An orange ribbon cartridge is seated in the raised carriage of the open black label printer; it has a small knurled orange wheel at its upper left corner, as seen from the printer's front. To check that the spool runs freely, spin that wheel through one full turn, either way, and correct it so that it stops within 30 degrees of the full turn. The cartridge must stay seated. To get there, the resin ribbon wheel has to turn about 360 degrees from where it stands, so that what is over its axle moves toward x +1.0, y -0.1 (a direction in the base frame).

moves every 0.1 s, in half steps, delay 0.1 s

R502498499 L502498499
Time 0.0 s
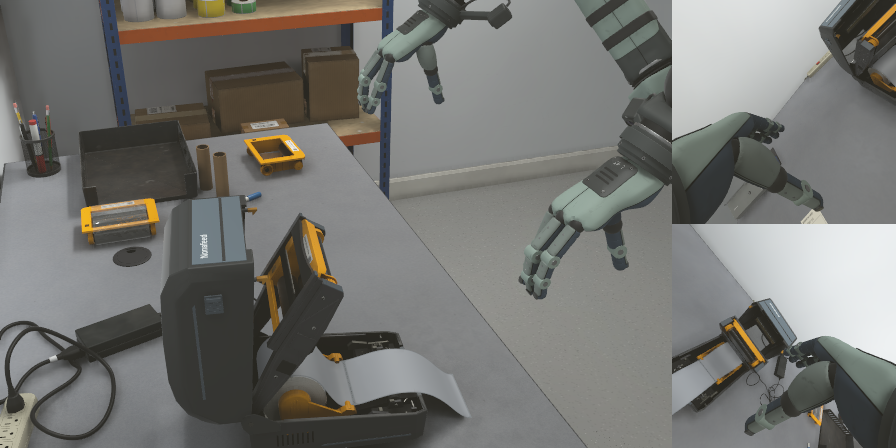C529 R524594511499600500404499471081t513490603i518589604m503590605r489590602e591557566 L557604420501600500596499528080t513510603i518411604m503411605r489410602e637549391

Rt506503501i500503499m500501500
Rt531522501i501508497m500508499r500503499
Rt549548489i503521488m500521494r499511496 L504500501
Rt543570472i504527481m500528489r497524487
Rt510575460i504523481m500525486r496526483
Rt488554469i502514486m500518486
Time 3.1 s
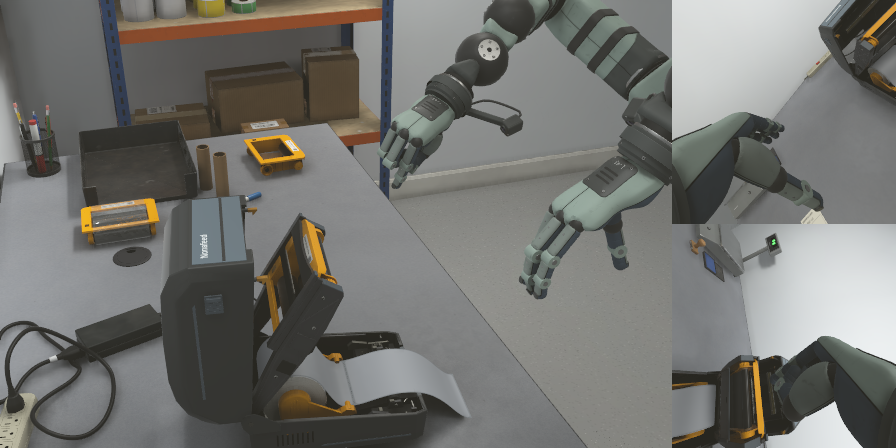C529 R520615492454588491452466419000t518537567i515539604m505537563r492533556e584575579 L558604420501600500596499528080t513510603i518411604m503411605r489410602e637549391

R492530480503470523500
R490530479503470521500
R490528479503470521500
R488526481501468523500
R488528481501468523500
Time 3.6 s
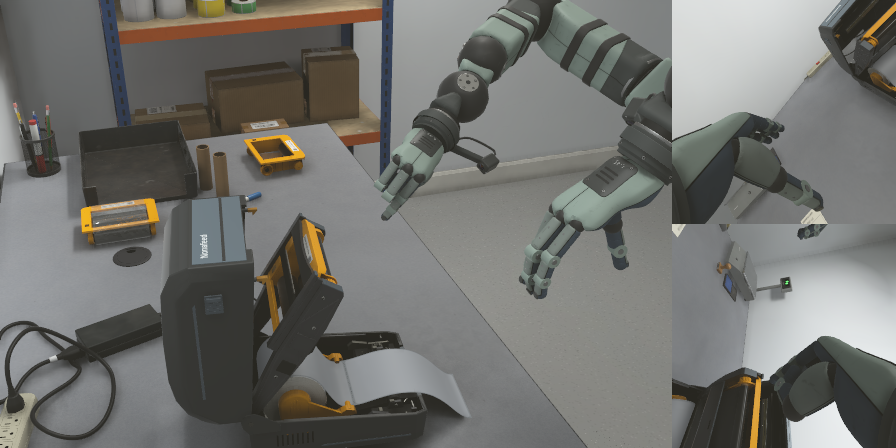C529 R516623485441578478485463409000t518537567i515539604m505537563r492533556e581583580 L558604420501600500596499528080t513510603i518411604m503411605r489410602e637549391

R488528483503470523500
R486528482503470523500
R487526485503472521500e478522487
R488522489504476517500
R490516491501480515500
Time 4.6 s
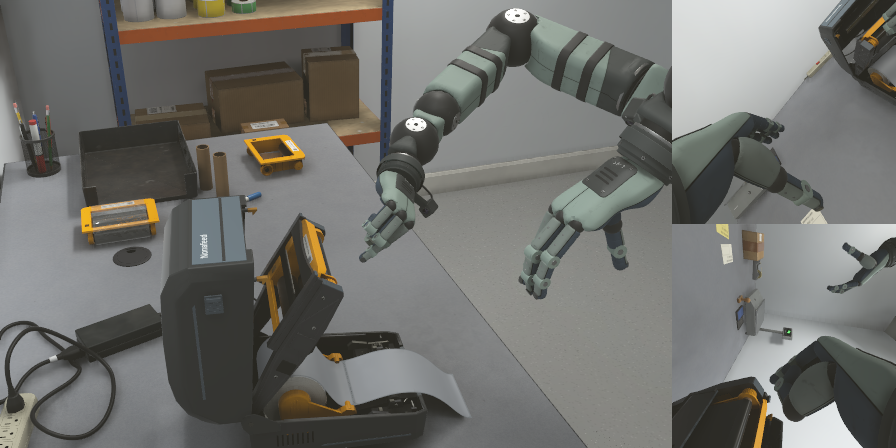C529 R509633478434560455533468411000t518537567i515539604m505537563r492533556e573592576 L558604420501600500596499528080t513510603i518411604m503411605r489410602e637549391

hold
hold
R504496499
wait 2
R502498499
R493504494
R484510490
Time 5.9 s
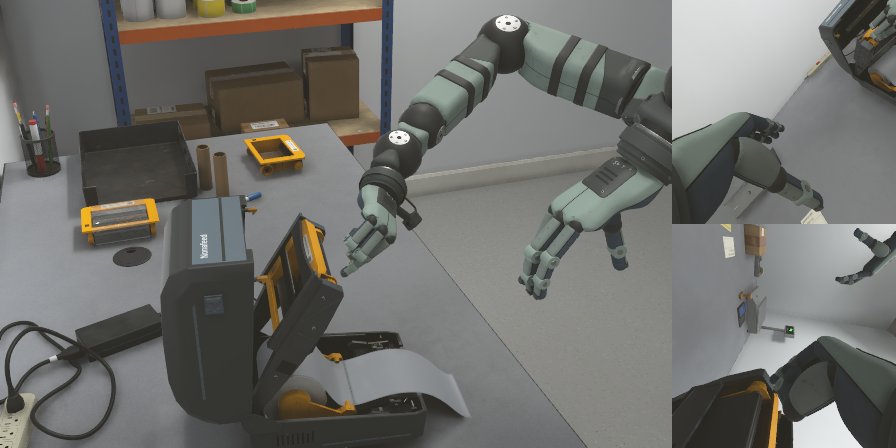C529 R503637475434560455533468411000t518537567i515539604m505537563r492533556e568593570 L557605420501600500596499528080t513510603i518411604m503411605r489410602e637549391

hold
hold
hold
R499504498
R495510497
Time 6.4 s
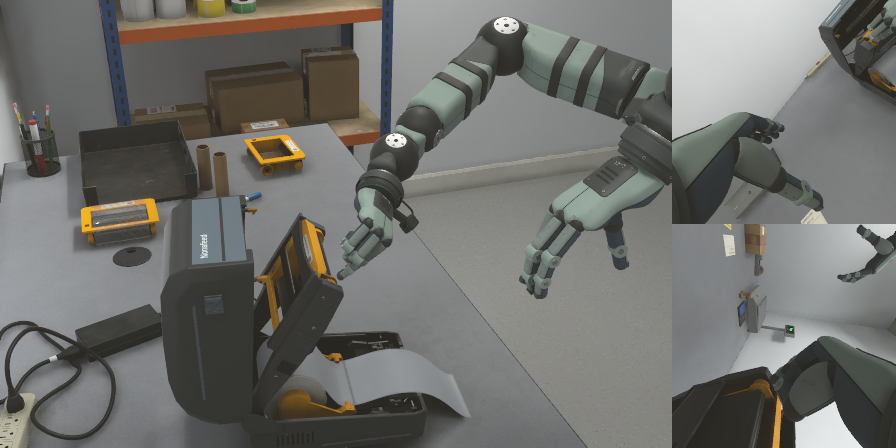C529 R502638475434560455532468411000t518537567i515539604m505537563r492533556e568593569 L558604420501600500596499528080t513510603i518411604m503411605r489410602e637549391

R493508496
R493504496
R496502499
hold
R496502499
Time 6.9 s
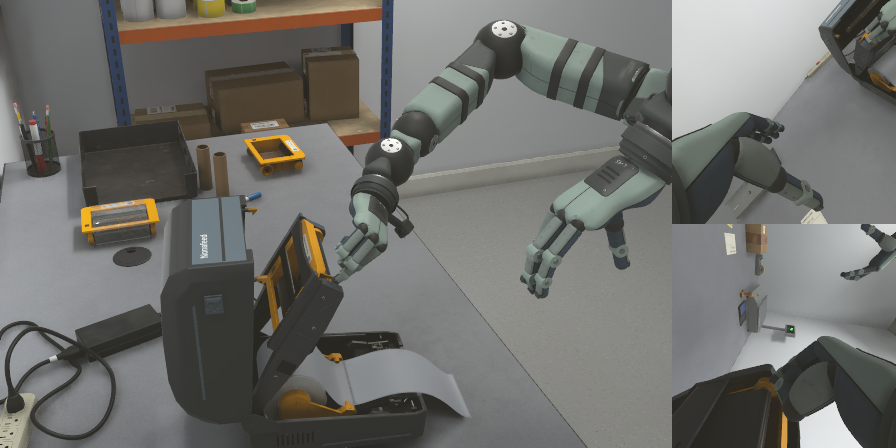C529 R500639474434560454533468411000t518537567i515538604m505537563r492533556e567594567 L558604420501600500596499528080t513510603i518411604m503411605r489410602e637549391

R496500499i499502501
R494498499
R494498499i499503501
Ri499503501
hold
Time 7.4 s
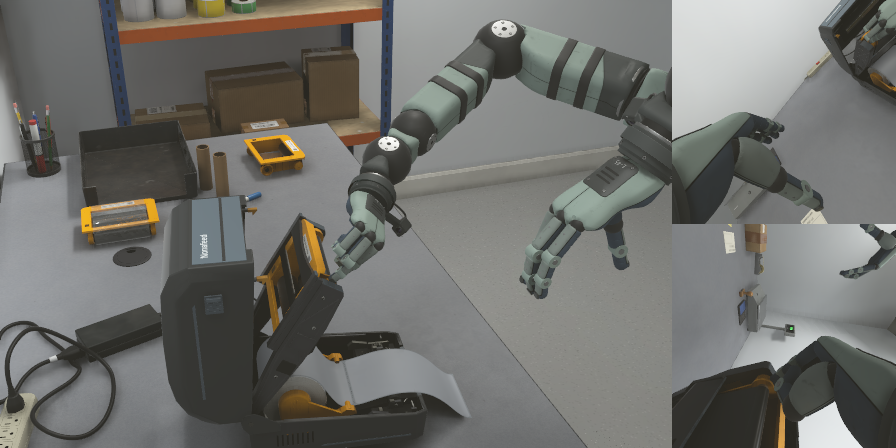C529 R499638474434560454533468411000t518537567i515539604m505537563r492533556e566594567 L558604420501600500596499528080t513510603i518411604m503411605r489410602e637549391

Ri499503501
Ri499503501
R500502498i499504501
R504496499
R510492500
R515494499i499504501
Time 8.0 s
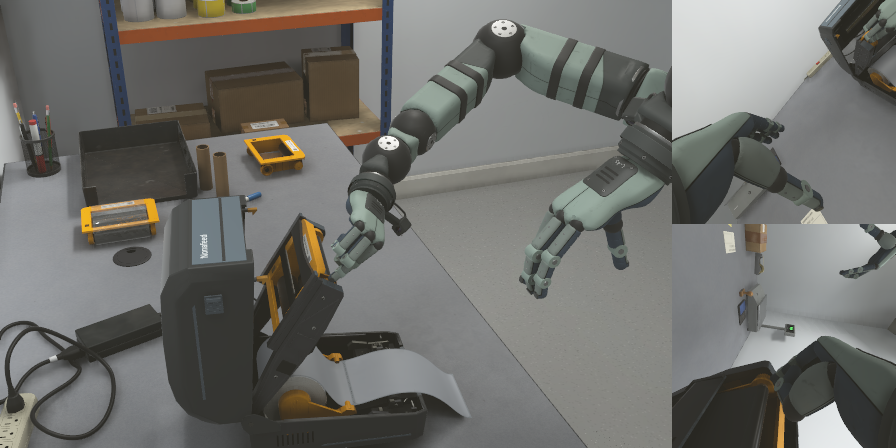C529 R499638474434560455532468411000t518537567i515540604m505537563r492533556e567593567 L558604420501600500596499528080t513510603i518411604m503411605r489410602e637549391

R514498501
R508504502i500502501
R500508500i500501500
R494510499i500499500
R495508497 L500500498
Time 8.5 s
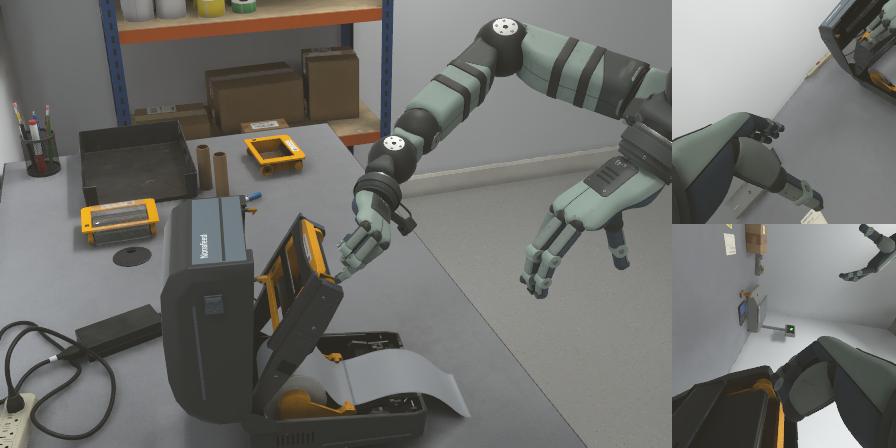C529 R501639474434560455533468411000t518537567i514541605m505537563r492533556e567593568 L558604420501600500596499528080t513510603i518411604m503411605r489410602e637549391

R492508498i500501500
Ri500499500
R492506498i500498499
R492506498
R490504500i500499500
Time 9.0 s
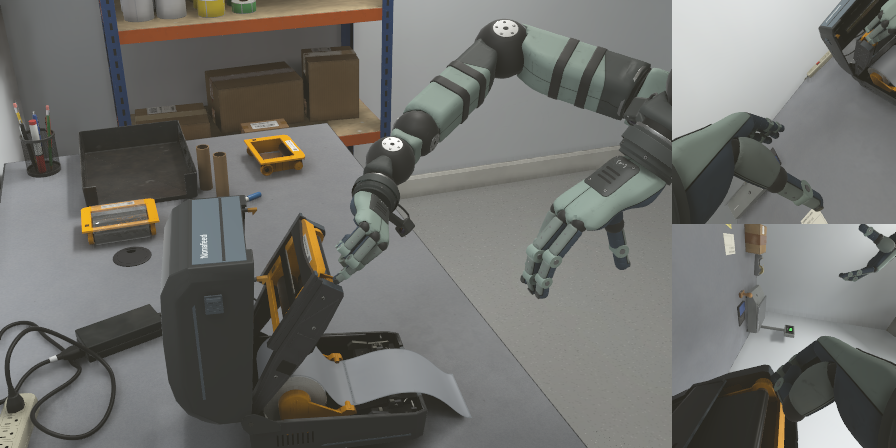C529 R501638474434559454533468411000t518537567i514542605m505536563r492533556e567594567 L558604420501600500596499528080t513510603i518411604m503411605r489410602e637549391

R490504500i500501500
Ri500499500
Ri500497499
Ri500499500
Ri501496499
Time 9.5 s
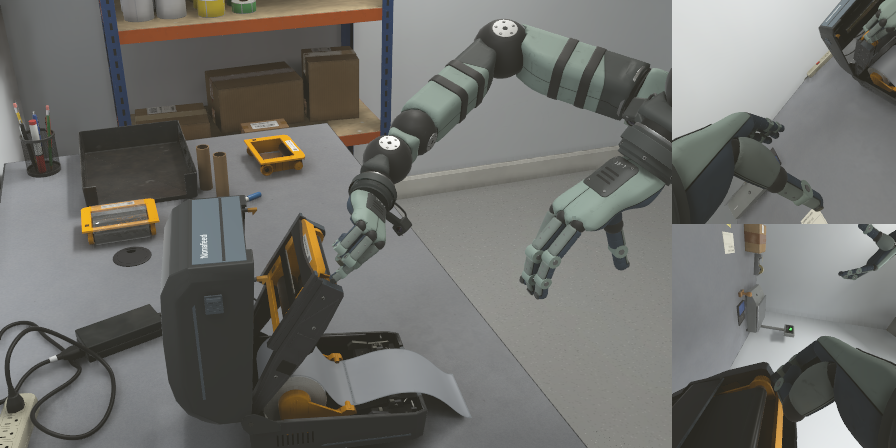C529 R500638474434559454533468411000t518537567i514542605m505536563r492533556e566593566 L558604420501600500596499528080t513510603i518411604m503411605r489410602e636549391

R498506501
R501500502i501496498
R505496503i501495498
R511498505502500500500
R514500503i500499500
R508504502i499502501
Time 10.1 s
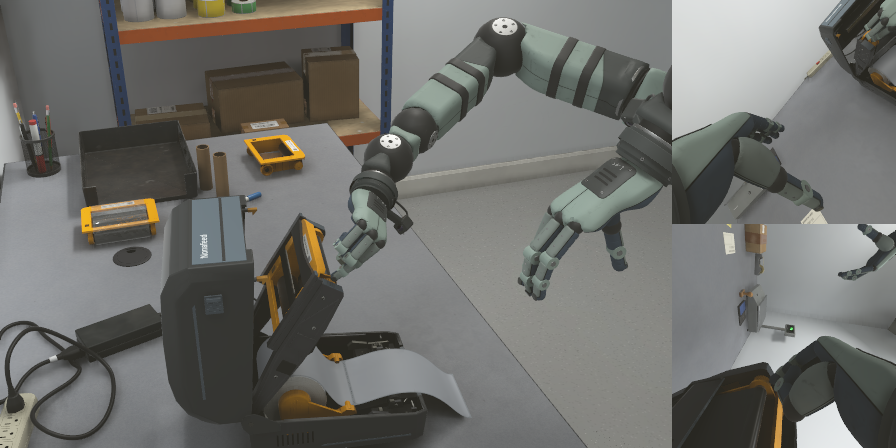C529 R500638474434560455533469411000t518537567i515537603m505536563r492533556e567593568 L557605420501600500596499528080t513510603i518411604m503411605r489410602e637549391

R502508500
R497508497i500502501
R495506497
R496502499i500501500
R496502499
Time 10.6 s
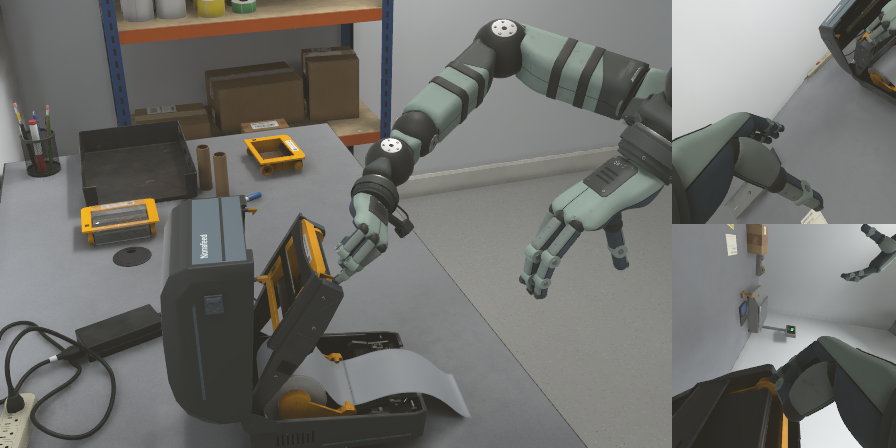C529 R500639474434560455533469411000t518537567i515539604m505537563r492533556e567593567 L558604420501600500596499528080t513510603i518411604m503411605r489410602e637549391

R497500497
R494498499
R492496500i499501500
R492498500
hold
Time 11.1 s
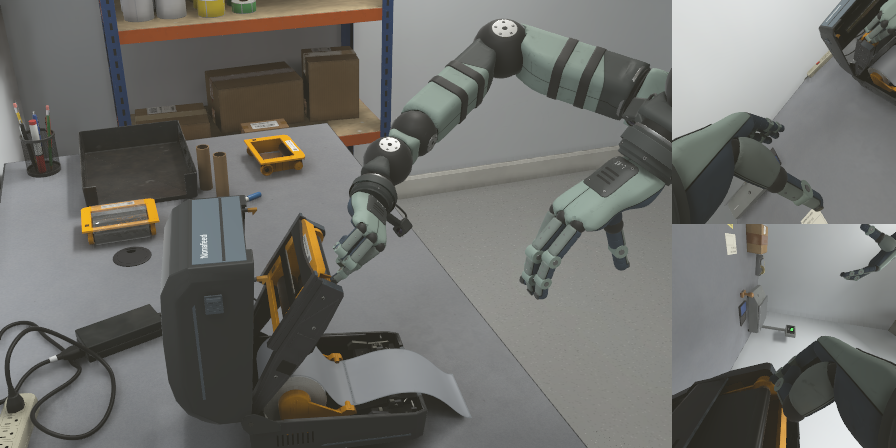C529 R500639474434560454533469411000t518537567i515538604m505536563r492533556e566593567 L558604420501600500596499528080t513510603i518411604m503411605r489410602e637549391

R498502500
hold
hold
R504496501i499502501
R508492502e504502507
R512494503i499503501
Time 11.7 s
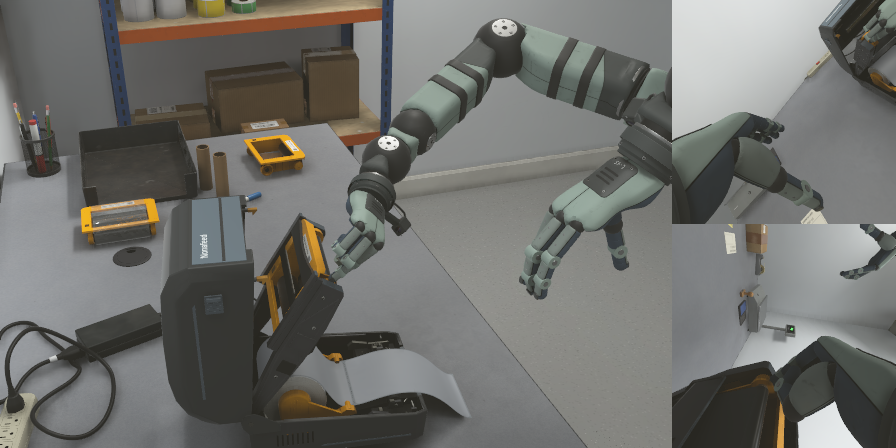C529 R499638474434560455533469411000t518537567i515538604m505537563r492533556e566593567 L558605420501600500596499528080t513510603i518411604m503411605r489410602e637549391

R516500502
R510504502i500501500
R500508500
R495508497
R495506497
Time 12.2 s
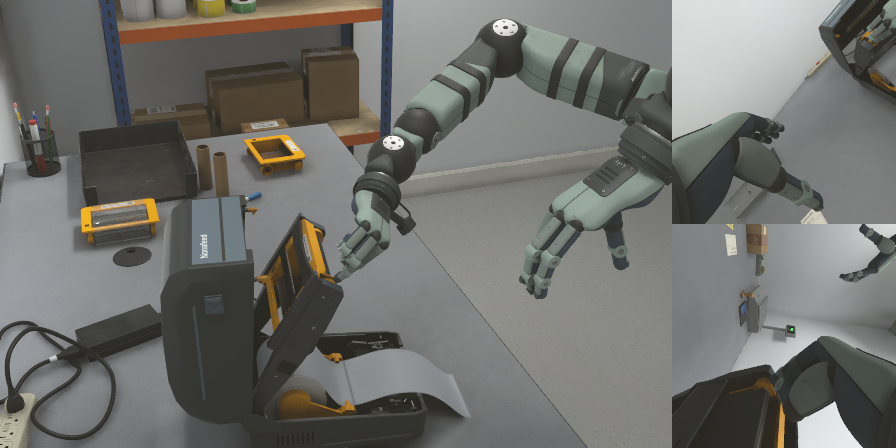C529 R501639475434560455533469411000t518537567i515539604m505537563r492533556e567594568 L558604420501600500596499528080t513510603i518411604m503411605r489410602e637549391

R496502499
Ri500502501
R496500499
R494500499i499502501
R492498498i499502501
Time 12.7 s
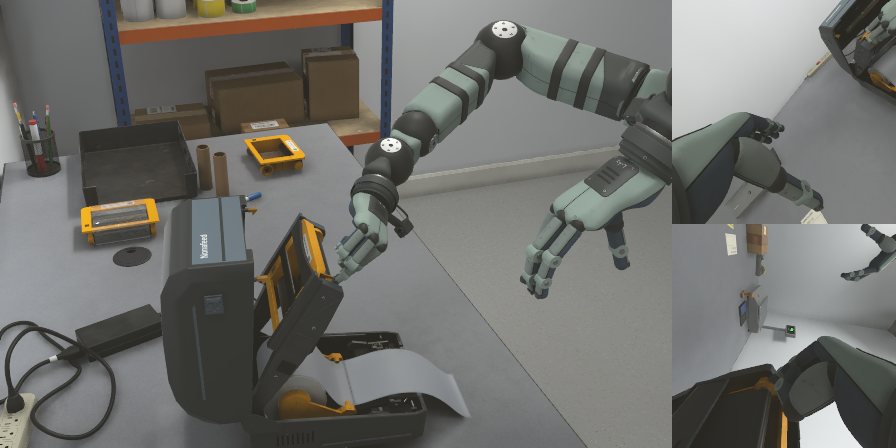C529 R500639474434560454533469411000t518537567i515539604m505536563r492533556e567594567 L558604420501600500596499528080t513510603i518411604m503411605r489410602e637549391

R494498499i499503501
R496502499
hold
hold
hold
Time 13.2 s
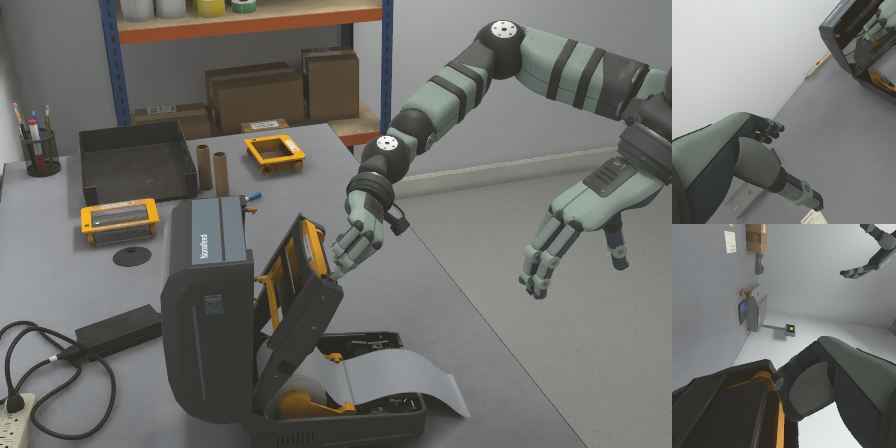C529 R499638474434560455533469411000t518537567i514540605m505537563r492533556e566594567 L557605420501600500596499528080t513510603i518411604m503411605r489410602e637549391

R507496497
R513492499
R514496501
R514500501
R508506502i500499500
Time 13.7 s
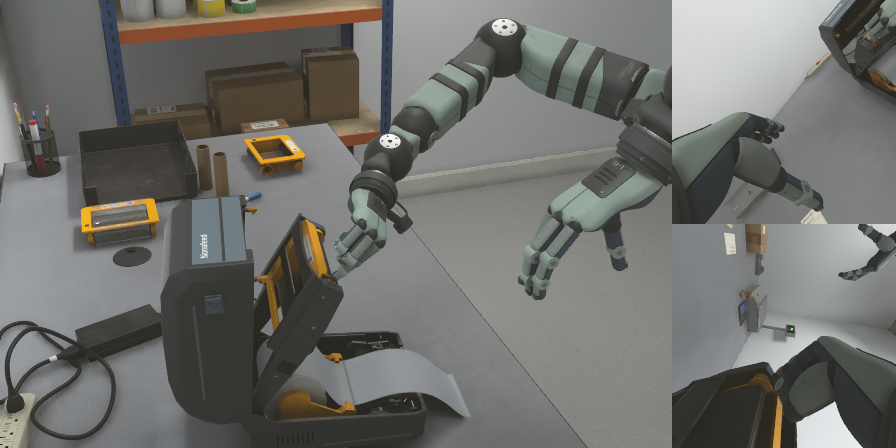C529 R500638474434560455533469411000t518537567i514541605m505537563r492533556e567593568 L557605420501600500596499528080t513510603i518411604m503411605r489410602e637549391

R500508500
R497508497
R492508498
R492510498
R492510498
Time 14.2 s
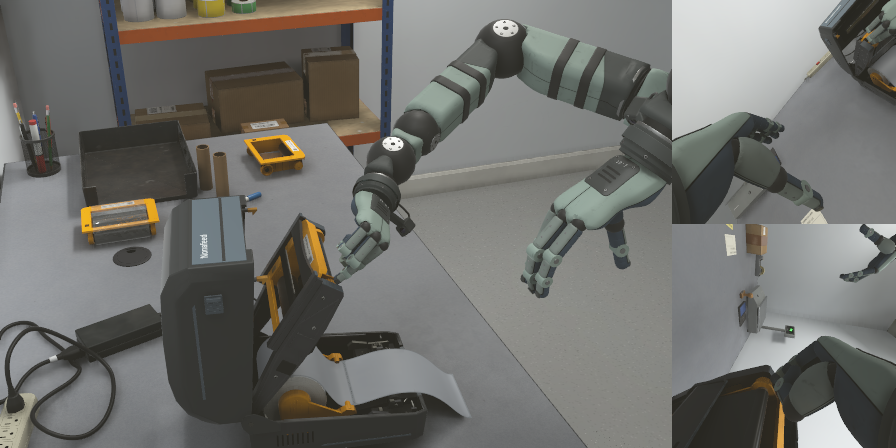C529 R501638474434559454533468411000t518537567i514541605m505537563r492533556e567594567 L558604420501600500596499528080t513510603i518411604m503411605r489410602e637549391

R492508498
R490506498i500499500
R490506500i500498499
R492506500
hold
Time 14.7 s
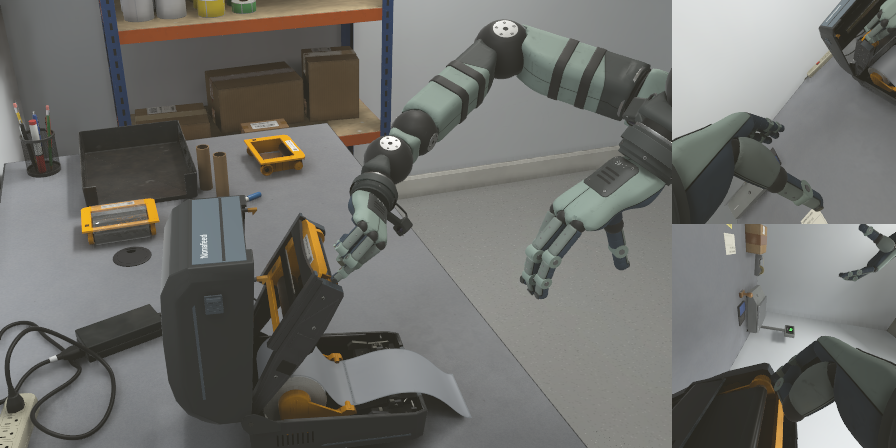C529 R500638474434559454533468411000t518537567i514542605m505536563r492533556e566594567 L558604420501600500596499528080t513510603i518411604m503411605r489410602e637549391

Ri500500501
Ri500500501
R493508503i500499500
R494508501
hold
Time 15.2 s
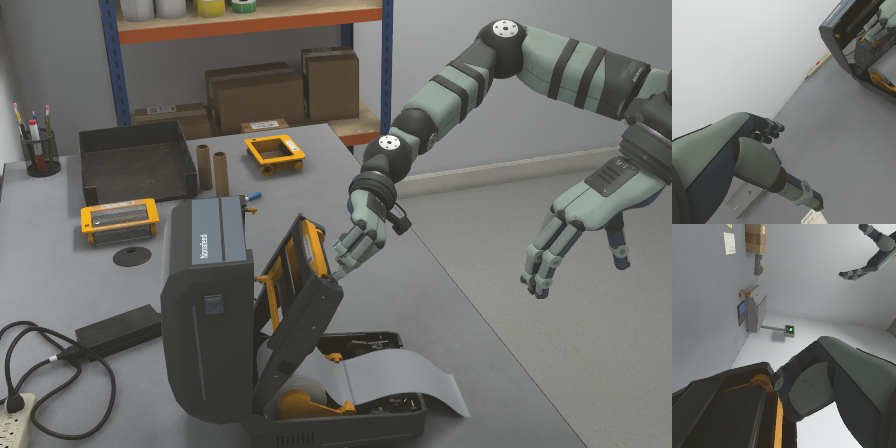C529 R499638474434559454533468411000t518537567i514542605m505536563r492533556e566594567 L558604420501600500596499528080t513510603i518411604m503411605r489410602e637549391

R501502502i501497499
R505498503i501497499
R510498502i501496499
R514502503
R510504502i499501500
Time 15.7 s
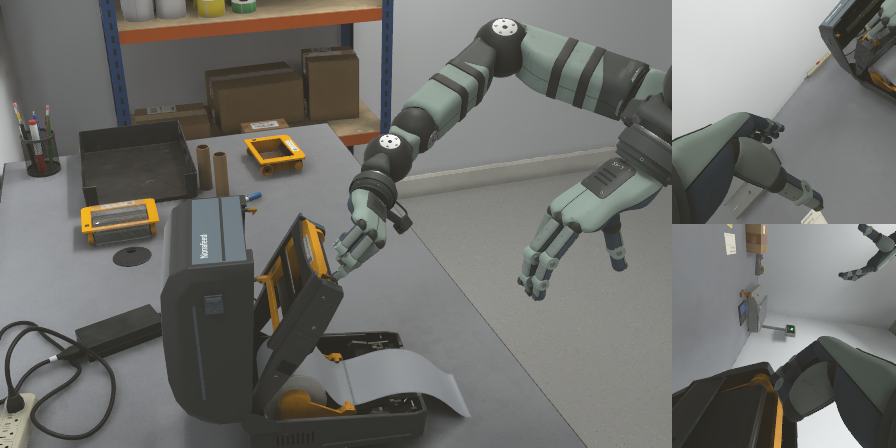C529 R500638474434560455533469411000t518537567i515539604m505536563r492533556e567593568 L557605420501600500596499528080t513510603i518411604m503411605r489410602e637549391

R502506500
R495508497i500501500
R493506496i500502501
R494504501
R496504501
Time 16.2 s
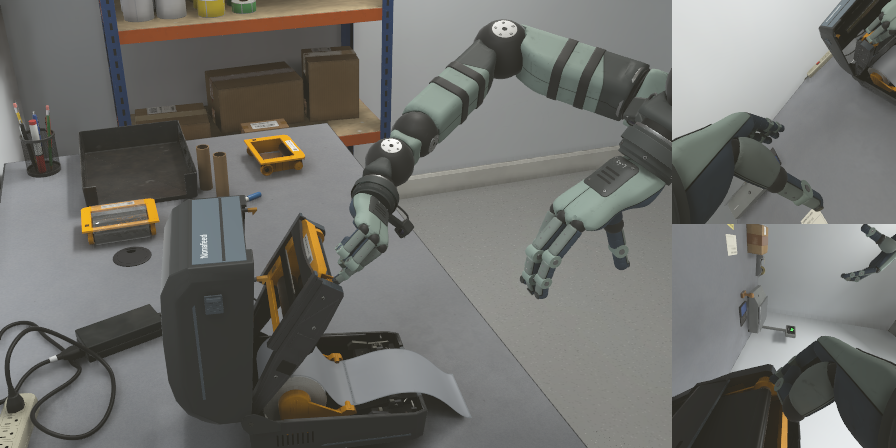C529 R500639474434560454533469411000t518537567i515538604m505536563r492533556e567594567 L558604420501600500596499528080t513510603i518411604m503411605r489410602e637549391

R496502499
R494500499i499501500
R494500499
R494500499
Ri499502501
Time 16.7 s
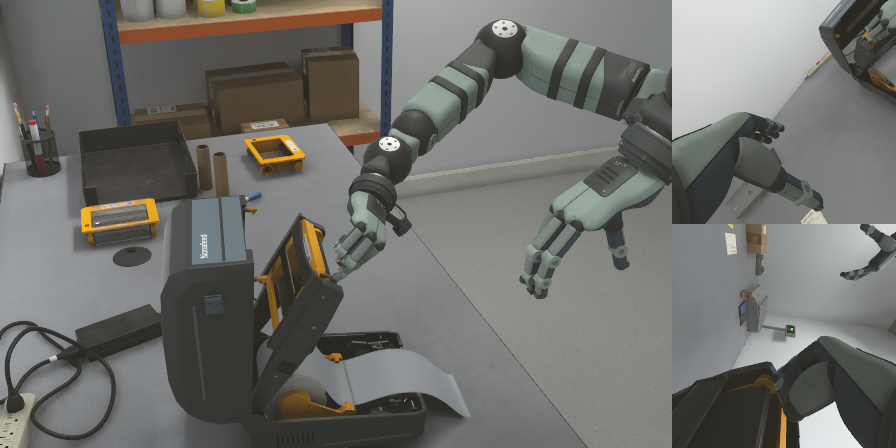C529 R500639474434560454533469411000t518537567i515539604m505536563r492533556e567594567 L558604420501600500596499528080t513510603i518411604m503411605r489410602e637549391

R496502499
Ri499503501
hold
hold
R506498499i500501500
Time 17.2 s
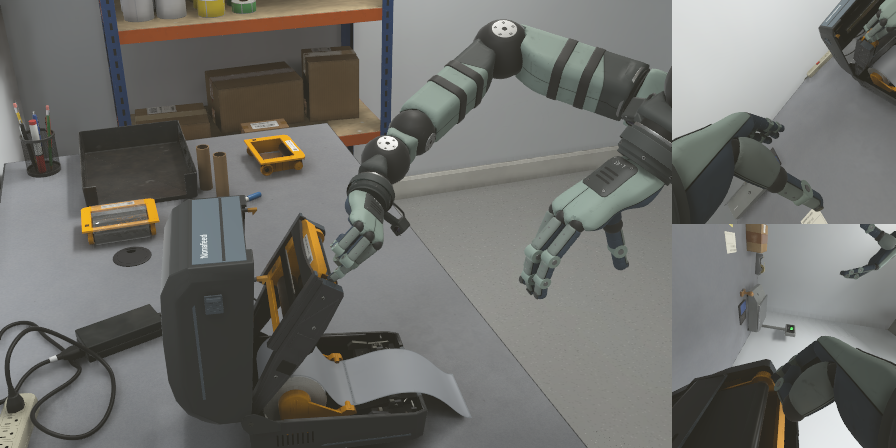C529 R499638475434560455533469411000t518537567i514541605m505537563r492533556e566594567 L558604420501600500596499528080t513510603i518411604m503411605r489410602e637549391

R513492499
R515494499
R514498501i500498500
R508504502i500499500
R500508500
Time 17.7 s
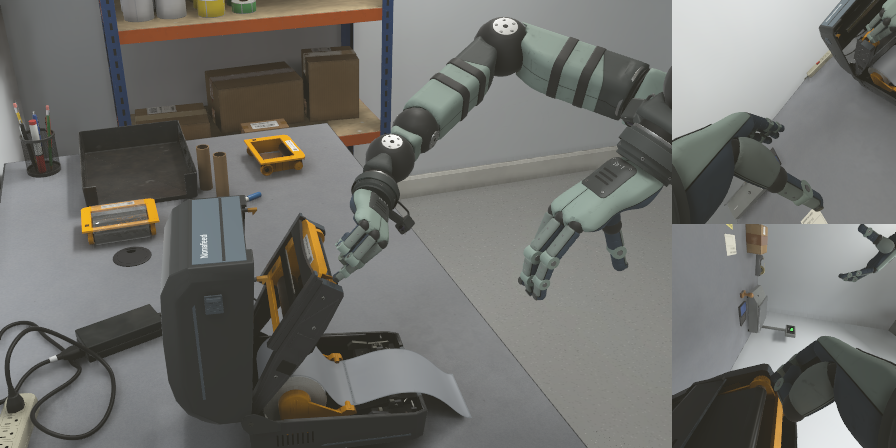C529 R501638475434560455533469411000t518537567i514542605m505536563r492533556e567593568 L557605420501600500596499528080t513510603i518411604m503411605r489410602e637549391

R496508499
R495506497
R495504497
R496504499
R496502499
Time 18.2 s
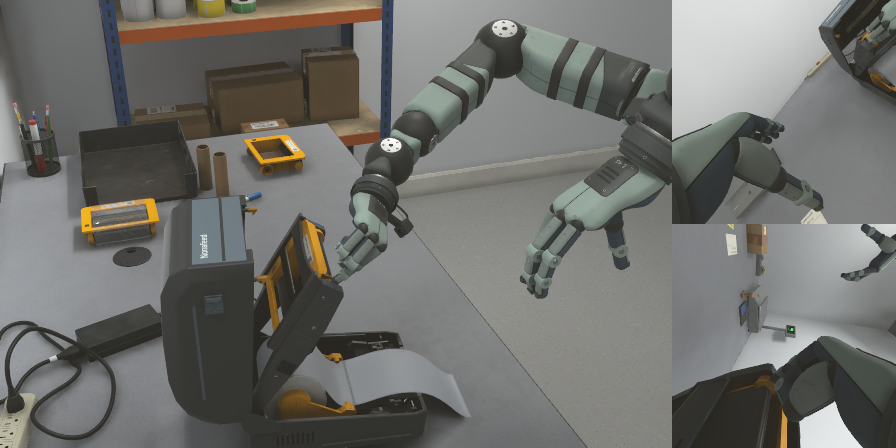C529 R500639475434560454533469411000t518537567i514540605m505536563r492533556e567594567 L558604420501600500596499528080t513510603i518411604m503411605r489410602e637549391

R494500499
R494500499
R494500499
R494500499
hold
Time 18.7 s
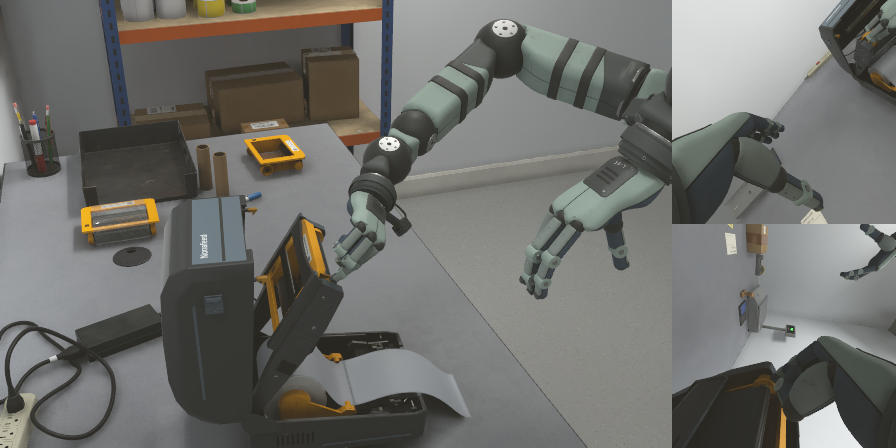C529 R499639474434560454533469411000t518537567i514540605m505536563r492533556e566593567 L558604420501600500596499528080t513510603i518411604m503411605r489410602e637549391

hold
hold
R504498499
R510492500
R512494501
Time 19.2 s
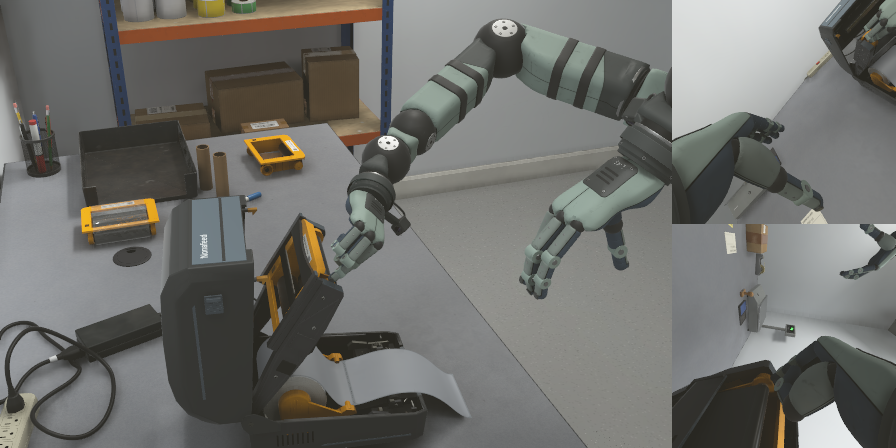C529 R499638474434560455533469411000t518537567i514540605m505536563r492533556e567593567 L558604420501600500596499528080t513510603i518411604m503411605r489410602e637549391

R512500501
R508504502
R502506500
R496508499
R493506496
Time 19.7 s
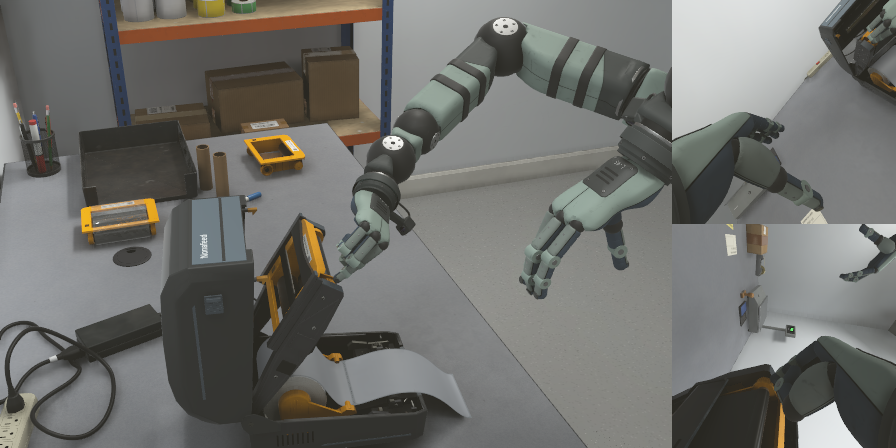C529 R501639475434560455533469411000t518537567i514540605m505536563r492533556e567593568 L558604420501600500596499528080t513510603i518411604m503411605r489410602e637549391

hold
hold
R494502499
R494500499e497508497
R494500499
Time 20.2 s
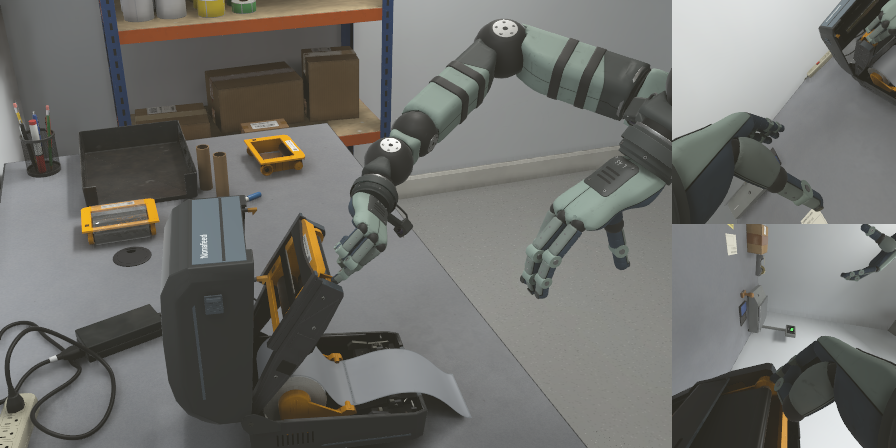C529 R500639474434560454533469411000t518537567i514540605m505536563r492533556e567593567 L558604420501600500596499528080t513510603i518411604m503411605r489410602e637549391

R494500499
R496502499
hold
hold
hold
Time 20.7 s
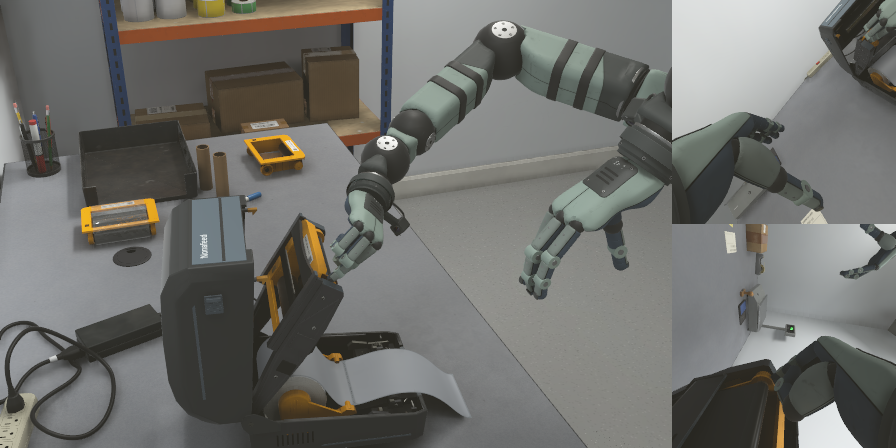C529 R499638474434559455533469411000t518537567i514541605m505536563r492533556e566594567 L558604420501600500596499528080t513510603i518411604m503411605r489410602e637549391

R506498499
R510492500
R514496501
R516500502
R508504502
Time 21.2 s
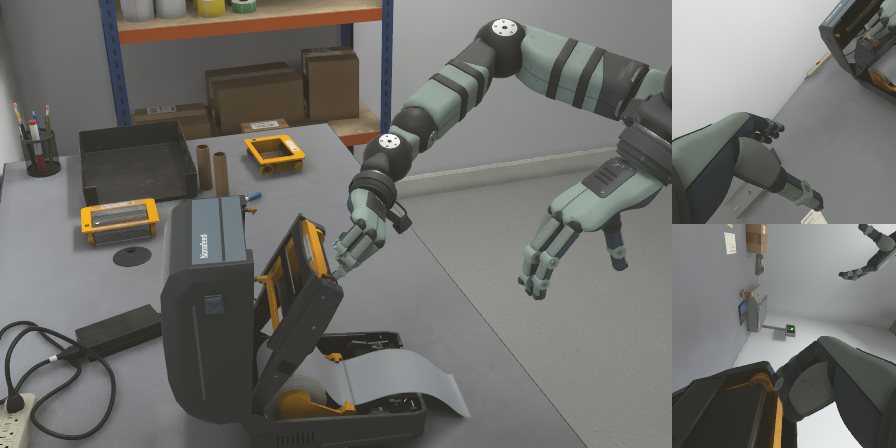C529 R500638475434560455533469411000t518537567i514541605m505537563r492533556e567593568 L557605420501600500596499528080t513510603i518411604m503411605r489410602e637549391

R500506500
R495508497
R493506496
hold
hold
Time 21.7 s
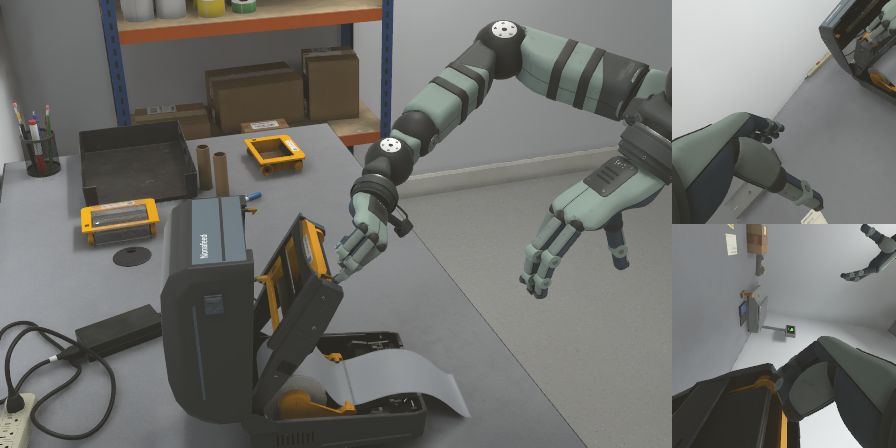C529 R500639475434559454533469411000t518537567i514540605m505536563r492533556e567594567 L558604420501600500596499528080t513510603i518411604m503411605r489410602e637549391

R496504499
R494502499
R494500499
R494500499
R494502499
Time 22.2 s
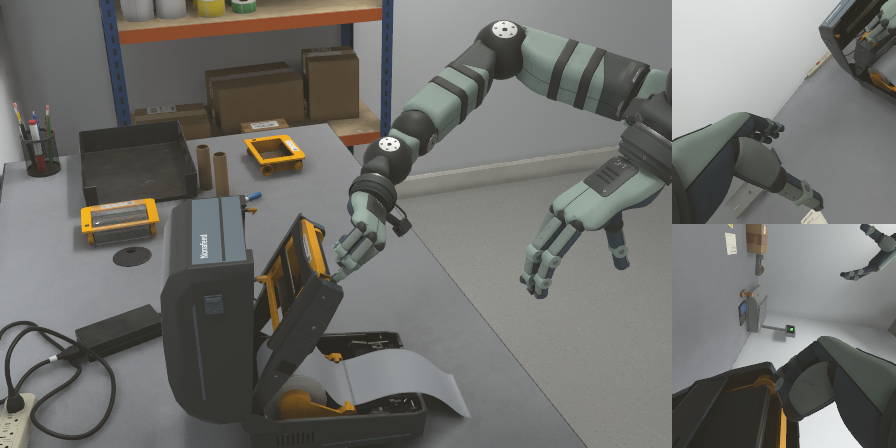C529 R500639474434560454533469411000t518537567i514540605m505536563r492533556e567594567 L558604420501600500596499528080t513510603i518411604m503411605r489410602e637549391

hold
hold
hold
R508498500
R512494501
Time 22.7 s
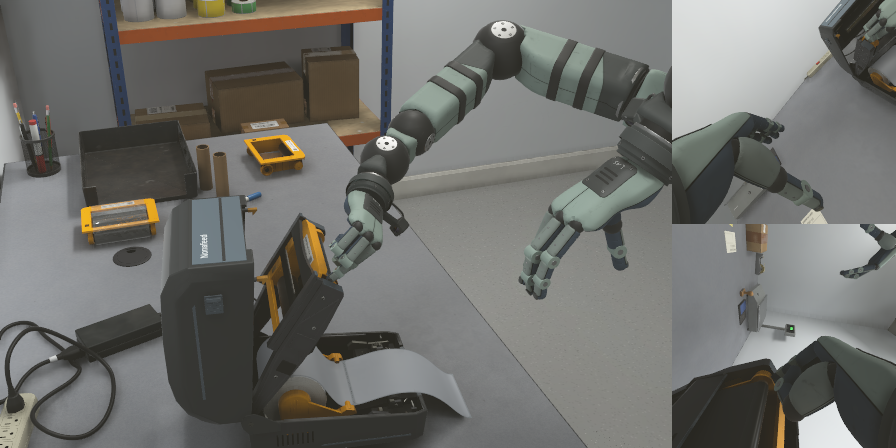C529 R499638474434559454533469411000t518537567i514540605m505536563r492533556e566594567 L557605420501600500596499528080t513510603i518411604m503411605r489410602e637549391

R514496501
R514500501
R508504502
R500506500
R494508499
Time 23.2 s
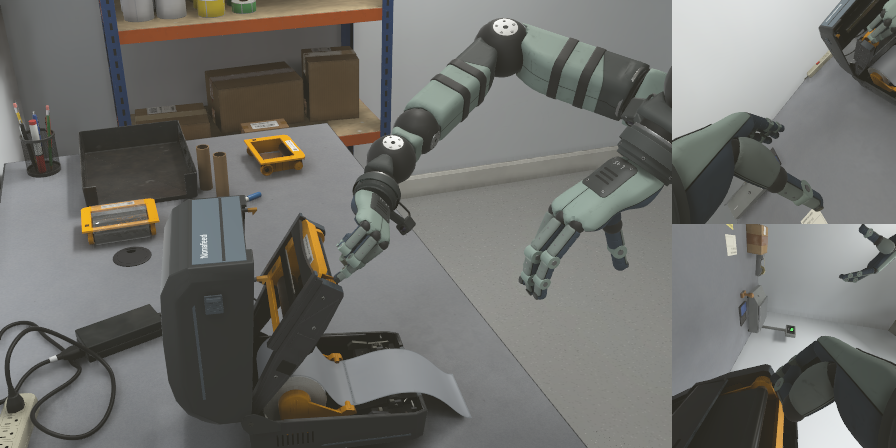C529 R501639475434560455533469411000t518537567i514541605m505536563r492533556e567593568 L558604420501600500596499528080t513510603i518411604m503411605r489410602e637549391

R495506497
R496504499
R496504499
R494502499
R494500499
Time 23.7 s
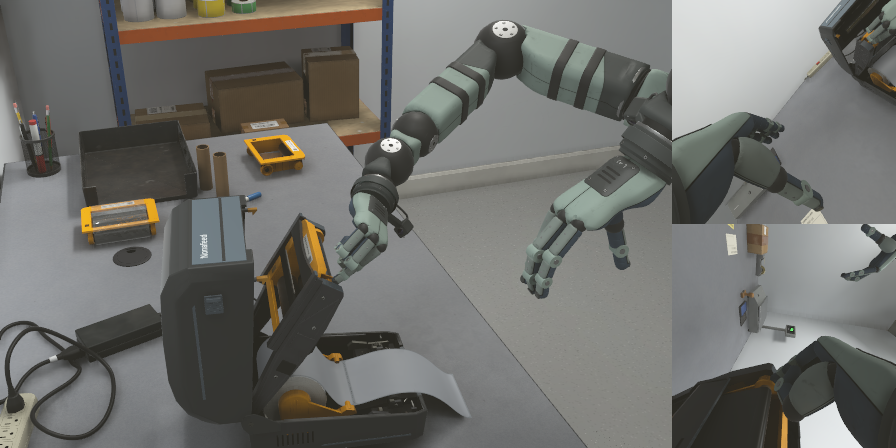C529 R500639475434559454533469411000t518537567i514540605m505536563r492533556e567594567 L558604420501600500596499528080t513510603i518411604m503411605r489410602e637549391

R494500499
R494500499
hold
hold
hold
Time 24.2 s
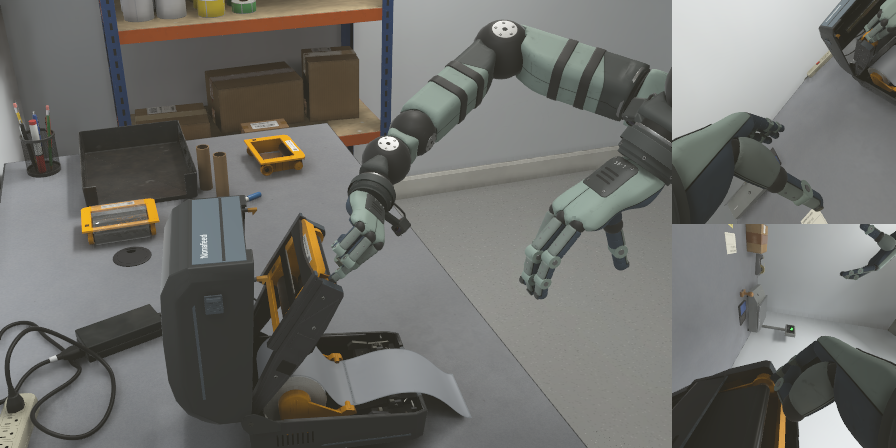C529 R499638474434560454533469411000t518537567i514540605m505536563r492533556e566594567 L558604420501600500596499528080t513510603i518411604m503411605r489410602e637549391

R504498499
R508492500i500499500
R512494501
R514500501
R508504502i500501500
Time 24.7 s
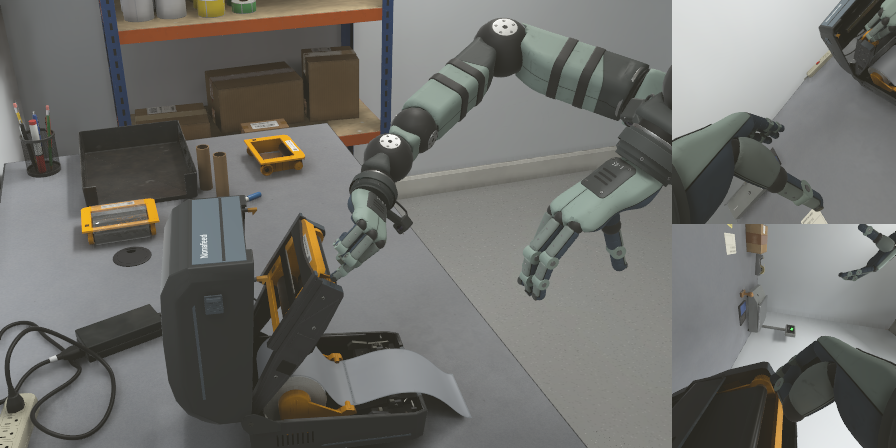C529 R500638474434560455533469411000t518537567i515540604m505536563r492533556e567593568 L557605420501600500596499528080t513510603i518411604m503411605r489410602e637549391

R500506500
R494508499
R494506499i500499500
R494504499
Ri500499500
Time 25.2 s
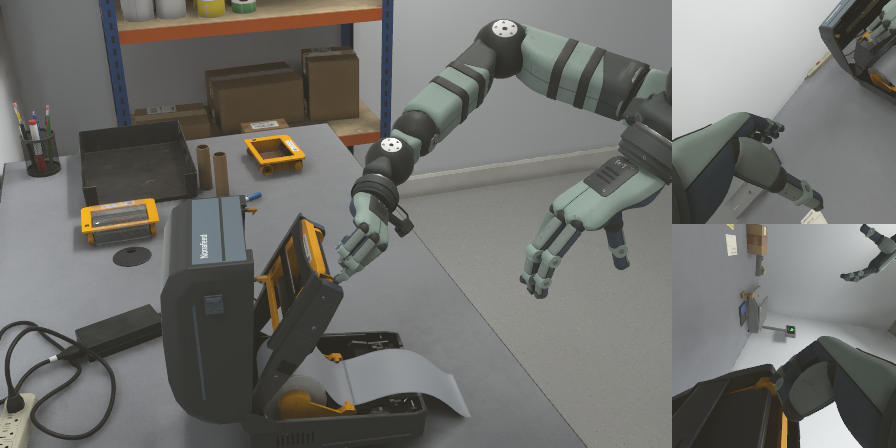C529 R500639475434560454533469411000t518537567i515540604m505536563r492533556e567594567 L558604420501600500596499528080t513510603i518411604m503411605r489410602e637549391

R494502499i500499500
R494500499i500501500
R494500501i500501500
R494500501
R494500501
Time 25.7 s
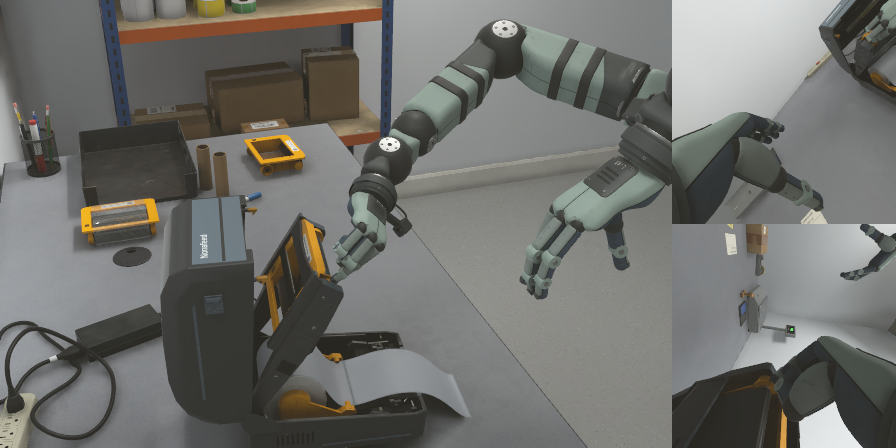C529 R500639474434560454533469411000t518537567i515539604m505536563r492533556e567594567 L558604420501600500596499528080t513510603i518411604m503411605r489410602e637549391

hold
hold
hold
Ri499502501
R504498501
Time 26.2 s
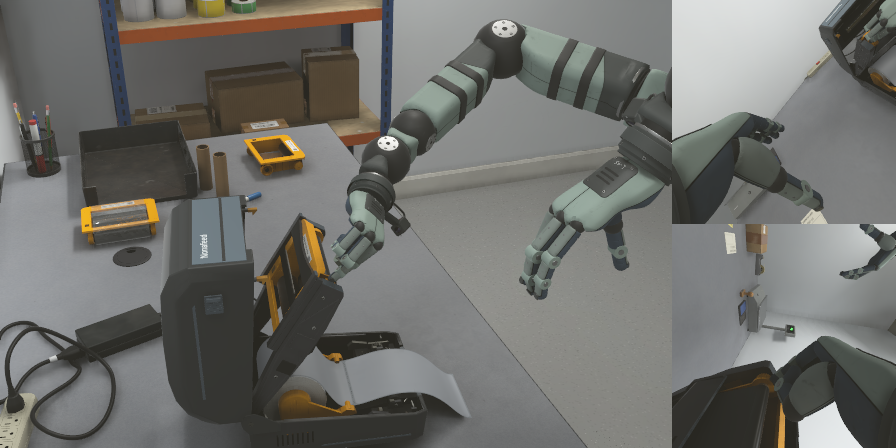C529 R499638474434560454533469411000t518537567i515539604m505536563r492533556e566594567 L558604420501600500596499528080t513510603i518411604m503411605r489410602e637549391

R510492502i499503501
R514496501
R514502501i500501500
R508504502i500499500
R500506500
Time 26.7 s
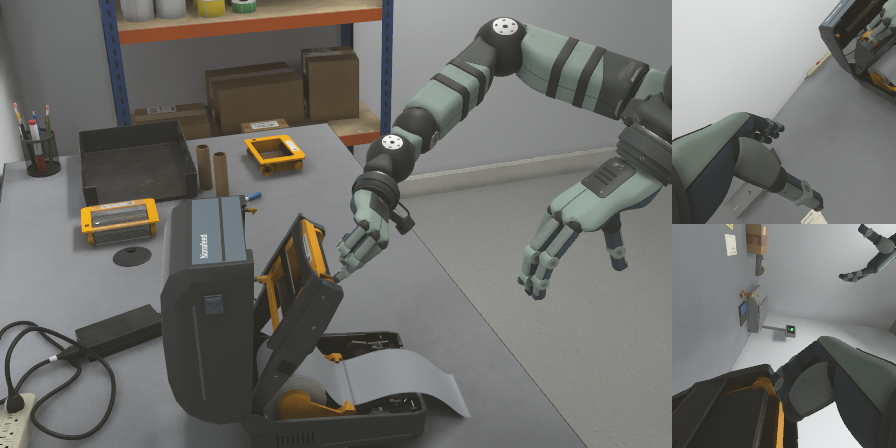C529 R501638475434560455533469411000t518537567i514542605m505536563r492533556e567593568 L557605420501600500596499528080t513510603i518411604m503411605r489410602e637549391

R494508499
R495506497
R496504499
R494502499
Ri500499500
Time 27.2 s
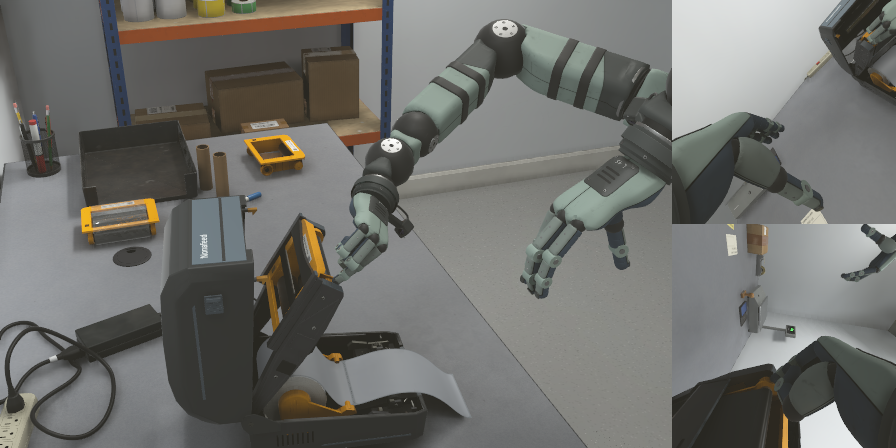C529 R500639475434560454533469411000t518537567i514541605m505536563r492533556e567594567 L558604420501600500596499528080t513510603i518411604m503411605r489410602e637549391

R494500499
R494498499
R492498498
hold
hold
